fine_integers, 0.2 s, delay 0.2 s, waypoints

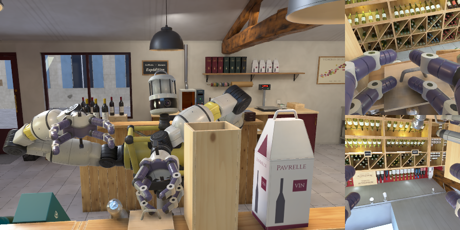R 654 -362 222, 95 28 -14, -28 96 0, 177, tips 29 -101 235, 29 101 235, -29 101 235, -29 -101 235. L 867 -99 65, 94 -12 -31, -17 -98 -14, 22, tips 29 24 234, 29 -23 234, -29 -23 234, -29 24 235. Camera 1674 -149 490, -98 12 -17, 12 99 -1
65363,-36196,22226,-2446,16948,2096,17661,2949,-10099,23488,2948,10121,23458,-2948,10121,23458,-2948,-10116,23460,86699,-9939,6474,-25111,3453,-18423,2161,2948,2391,23433,2948,-2330,23440,-2948,-2330,23440,-2948,2371,23455

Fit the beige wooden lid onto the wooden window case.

65367,-36288,22305,-2451,16942,2104,17674,2949,-10099,23473,2948,10122,23601,-2948,10122,23601,-2948,-10175,23503,88665,-10256,6017,-25073,3418,-18459,2091,2948,2354,23504,2948,-2357,23500,-2948,-2356,23500,-2948,2355,23516
